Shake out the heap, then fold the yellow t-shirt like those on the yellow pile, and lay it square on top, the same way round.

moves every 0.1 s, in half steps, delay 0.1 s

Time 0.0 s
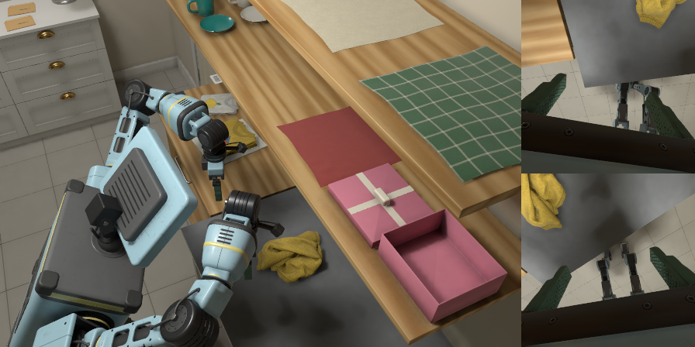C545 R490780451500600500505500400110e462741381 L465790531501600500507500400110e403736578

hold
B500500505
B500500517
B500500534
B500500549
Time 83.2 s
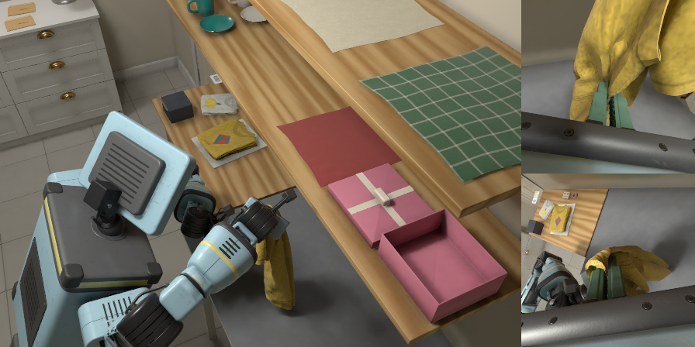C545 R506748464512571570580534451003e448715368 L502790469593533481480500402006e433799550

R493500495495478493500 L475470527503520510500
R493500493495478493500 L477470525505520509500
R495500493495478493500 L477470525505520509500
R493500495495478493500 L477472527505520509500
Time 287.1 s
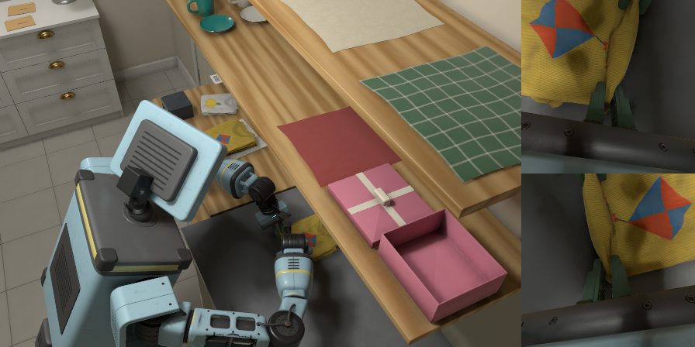C545 R525857504505593537589479540011e513800407 L516857529532593481411522459010e434810582

L498510500
R500508500498500502500
hold
hold
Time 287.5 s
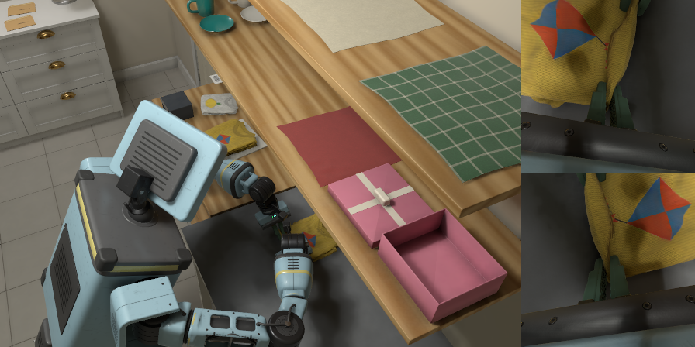C545 R525857504506593537589478540008e513800407 L516857529532593480411522459008e433811582

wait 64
R498494498 L496498500
R498482498 L496486502500500504500
R500472498 L496478502
R500468498 L498472500
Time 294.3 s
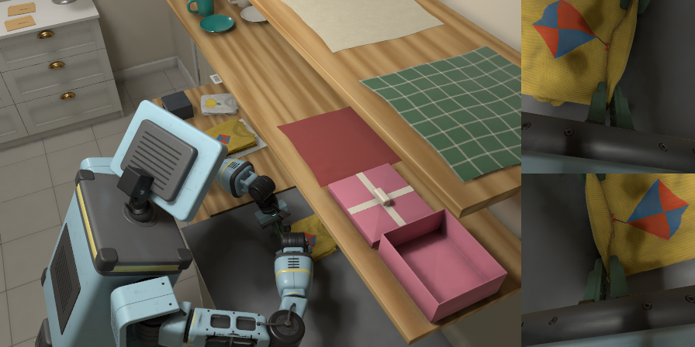C545 R525856504505593537589479540007e513799407 L515855529531593480411521459007e434810582

R500466498501500496500 L500466500501502496500
R502464500503500492500 L502464502505502491500
R504460500505500489500 L502462502505500489500
R502460502505500489500 L502460502505500489500
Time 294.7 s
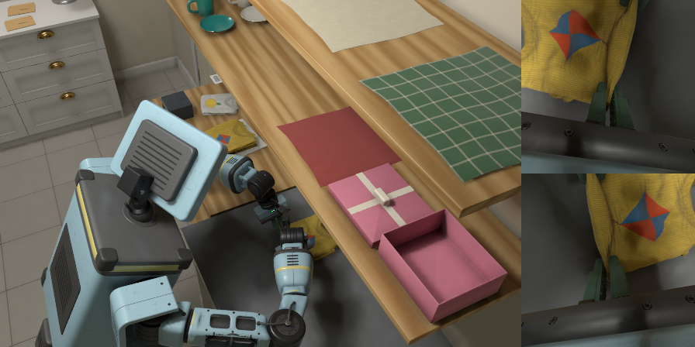C545 R525849503507593537589477540007e513796406 L515850530532593481411523460007e434807583

R502462502505500489500 L502462502505500489500
R502462502504500487500 L504462501505500489500
R504462501504500487500e501478494 L504462501507500489500
R504460501505500489500e501478494 L504460501506500487500
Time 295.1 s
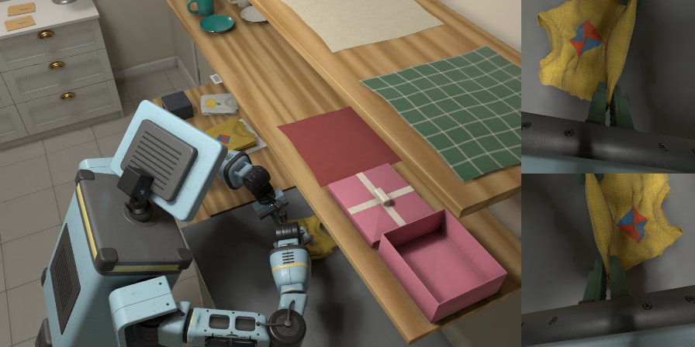C545 R526840504516590541586467539007e514792404 L516840530540590485414532461007e433804585

R504460501507500489500e501480492 L504460501504500487500
R504462501506500487500 L504460501504500487500
R504458501504500487500 L504460501505500489500
R504458501505500489500 L504460501507500489500
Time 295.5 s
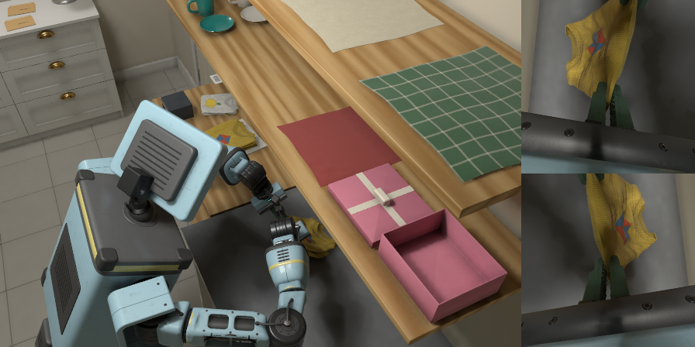C545 R527831504523586545583458538007e514788403 L517831530549587488417541463007e433800586

R504460501504500487500 L504460501506500487500
R504462501504500487500 L504462501504500487500e499478506
R502460502505500489500 L502462502505500489500
R502458500507500489500 L502460502505500489500
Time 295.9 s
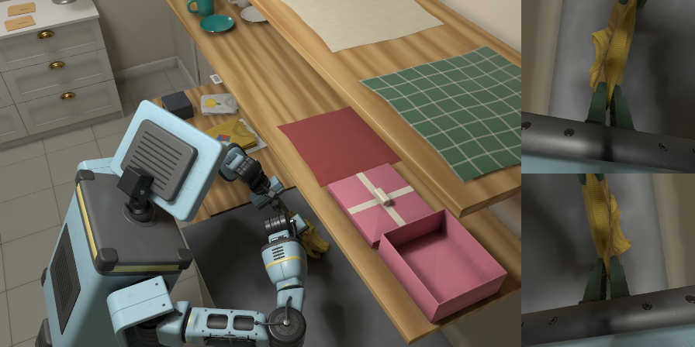C545 R528824504530583547579451536007e514785402 L518824531555583492420549464007e433797587

R502460500507500489500 L500458500505500489500
R500460500505500489500 L500460500505500489500
R500460500505500489500 L500460500505500489500
R500460500505500489500e498476496 L500460500504500487500
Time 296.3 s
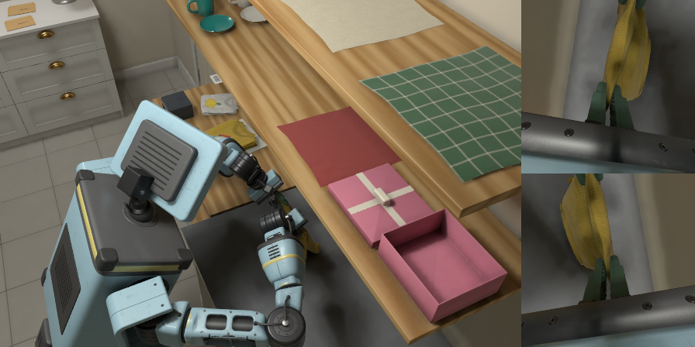C545 R528814505537578551574442534007e514782401 L518814531562578495425557466007e433793588

R500460500505500489500 L500460500504500487500
R500458500504500487500 L500460500505500489500
R498462498505500489500 L500462500505500491500
R498458498505500489500 L500456498505500489500
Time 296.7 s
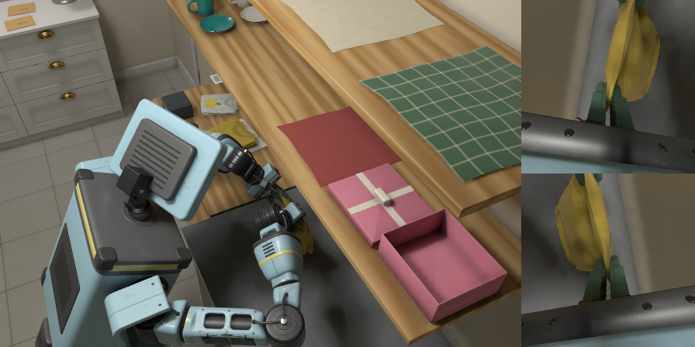C545 R528805505543573554569435532007e513777400 L518805531568573497430564469007e433789588

R498458498505500489500 L498458498505500489500
R498456500505500489500 L496458499505500489500
R496458499505500489500 L498458498505500489500
R496460499503500492500 L498460500505500489500
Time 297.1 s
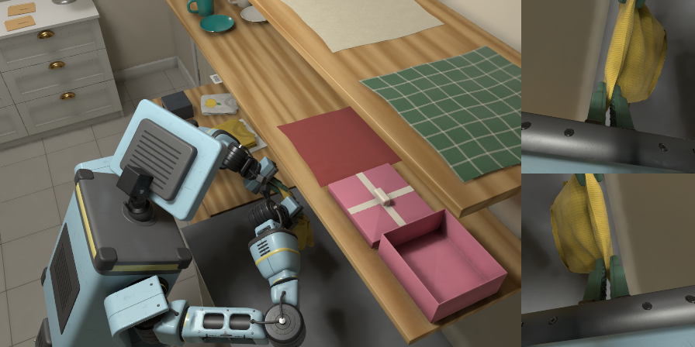C545 R528796504548567556564429529007e513774399 L518796530573568500435570471007e433785588

R500476498501500494500 L498476500
R500492500502500498500 L500492500
hold
hold
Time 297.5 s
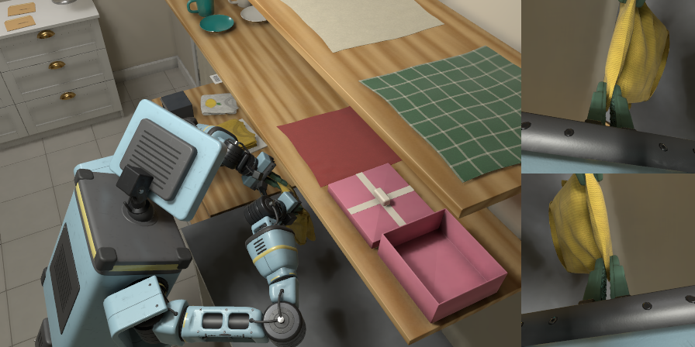C545 R527790504551564557561426528007e513772399 L517791530576564501438574472007e433783588

hold
hold
hold
hold
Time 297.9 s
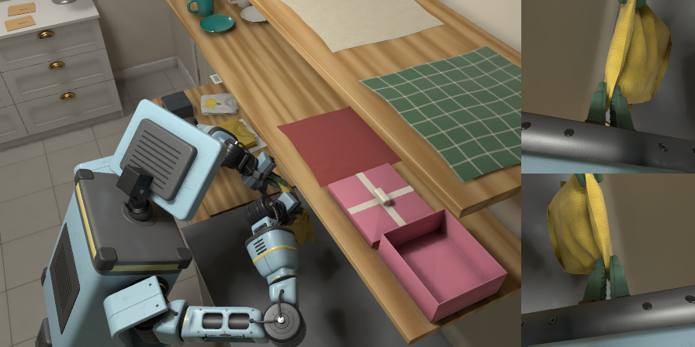C545 R527790504551564557561426528007e513772399 L517791530576565501438574472007e433783588

hold
hold
hold
hold
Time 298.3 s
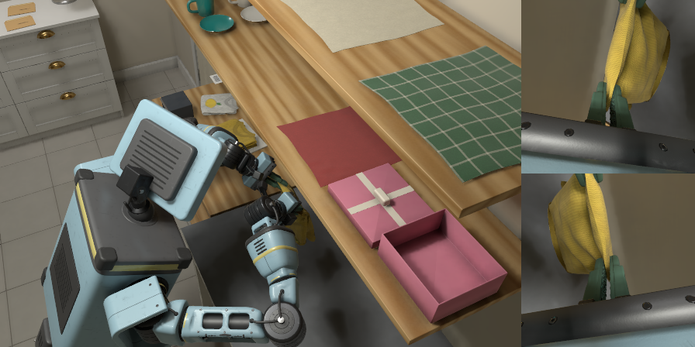C545 R527790504551564557561426528007e513772399 L518791530576565501438574472007e433783588

hold
hold
hold
hold
R500490500501500496500e500504502 L498488500501500496500e504504500
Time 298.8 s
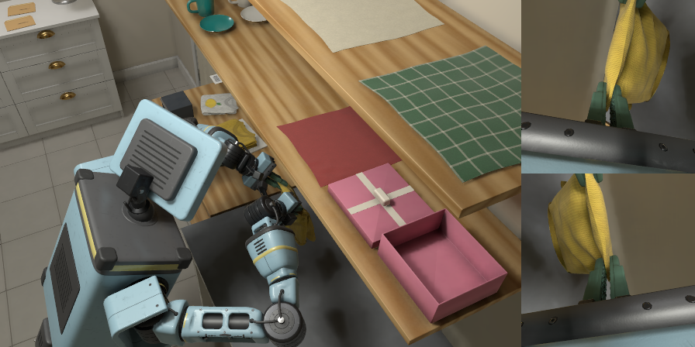C545 R527790504551564557561426528007e513772399 L518791530576565501438574472007e433783588

R500480500503500494500 L498478500503500492500
R498474500503500494500 L496472500503500492500
R500470500503500492500 L498468500503500492500
R500486500 L498486500
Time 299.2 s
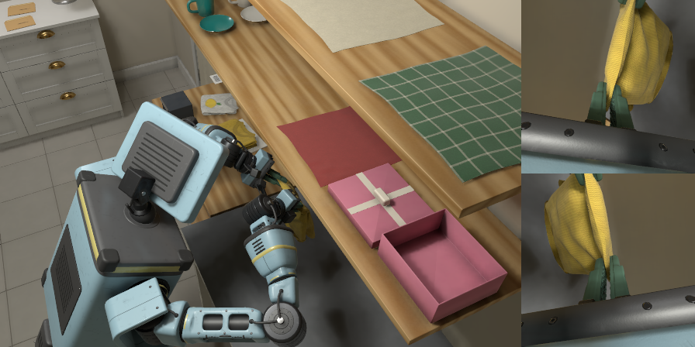C545 R527786504554561559558423526007e513772399 L517786530579561502442577474007e434783588

L500496500502500498500
hold
hold
hold
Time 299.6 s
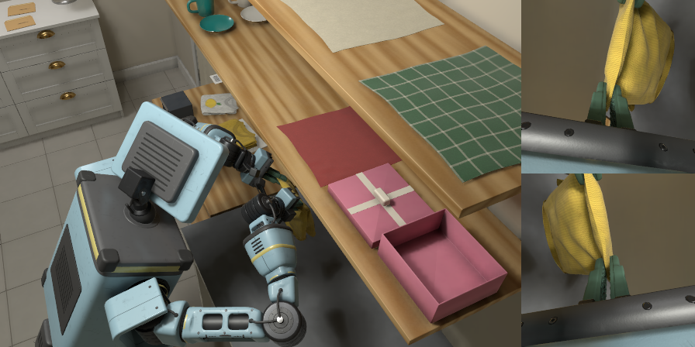C545 R527785504554560559557422526007e513771399 L517785530580560503443578474007e434782588

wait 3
B500504501
B500507501
R498500502 B500507501
hold
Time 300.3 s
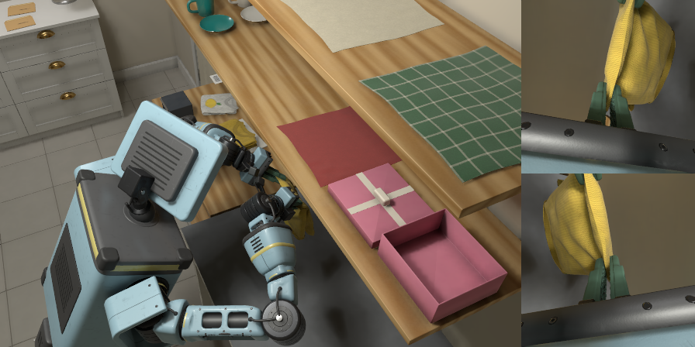C545 R527785506554560559557422526007e512771400 L516785531580560503443578474007e433782590

hold
B501501500
B501502500
B500504500
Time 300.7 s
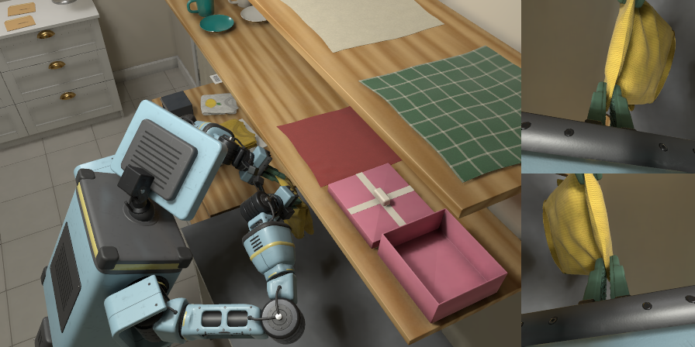C545 R526785507554560559557422526007e512771402 L516785533580560503443578474007e432782591

B500505501
B500506501
B500506501
B500507501
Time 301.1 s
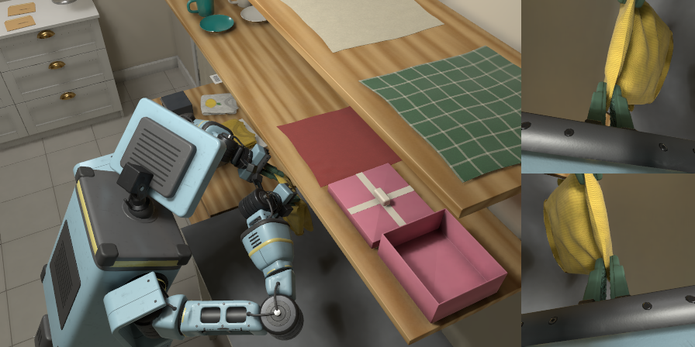C545 R525785509554560559557422527007e511771404 L515785535580560503443578474007e431782593

B501507501
B501508501
B501509501
B500510502
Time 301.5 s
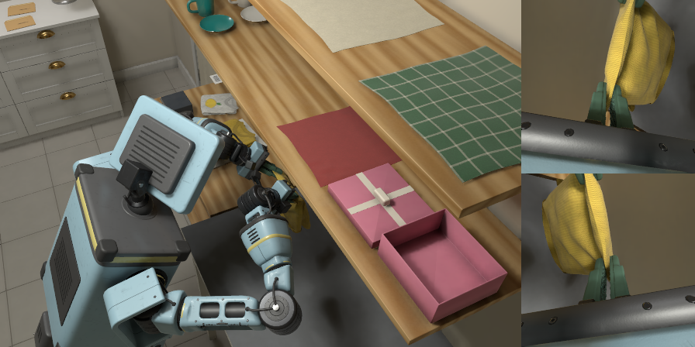C545 R524785513554560559557422527007e510771407 L514785539580560503443578474007e430782596

B500510502
B501510502
B501510501
B501511501
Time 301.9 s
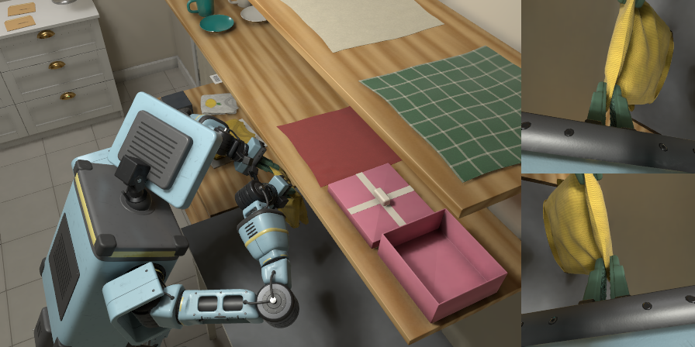C545 R522785518554560559557422527007e509771412 L511785544580560504443578474007e428782600

B500511501
B500511502
B500511502
B501511502
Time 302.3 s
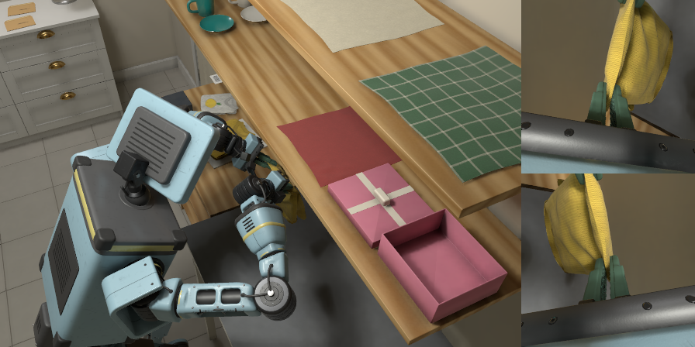C545 R520785523553560560557422527007e508771416 L509785548580560504443578473007e425782604

B501510501
B501510501
B501510501
B500509502
